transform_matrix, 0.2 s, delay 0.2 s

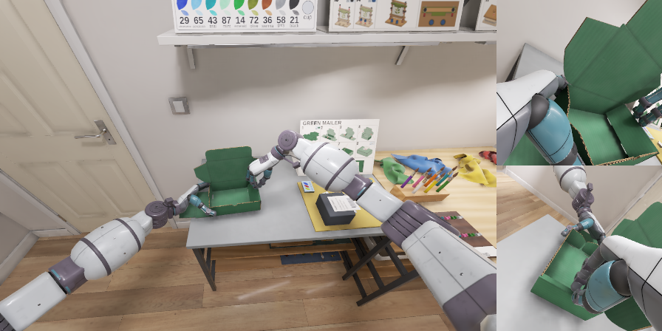R 695 -93 902, 1 5 -100, -5 100 5, 0, tips 21 51 153, 30 67 154, 6 67 153. L 679 106 842, -3 -94 -34, -100 2 3, 119, tips 19 23 146, 29 -143 143, 6 -140 149. Base. Camera 149 -6 1524, 74 -6 -67, -8 -100 0
right matrix: -0.999 -0.052 0.006 0.695 -0.052 0.997 0.052 -0.093 -0.009 0.051 -0.999 0.902; gripper: 0.000; thumb: 0.021 0.051 0.153; index: 0.030 0.067 0.154; middle: 0.006 0.067 0.153
left matrix: 0.023 -0.999 -0.028 0.679 -0.341 0.019 -0.940 0.106 0.940 0.031 -0.340 0.842; gripper: 0.119; thumb: 0.019 0.023 0.146; index: 0.029 -0.143 0.143; middle: 0.006 -0.140 0.149
base: 0.000 0.000 0.000

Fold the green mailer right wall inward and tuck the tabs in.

right matrix: -0.999 -0.052 0.006 0.694 -0.050 0.990 0.129 -0.089 -0.013 0.128 -0.992 0.894; gripper: 0.010; thumb: 0.021 0.043 0.153; index: 0.030 0.073 0.155; middle: 0.006 0.073 0.154
left matrix: 0.022 -0.999 -0.028 0.679 -0.339 0.019 -0.941 0.106 0.941 0.030 -0.338 0.843; thumb: 0.020 0.009 0.151; index: 0.028 -0.138 0.145; middle: 0.008 -0.131 0.152
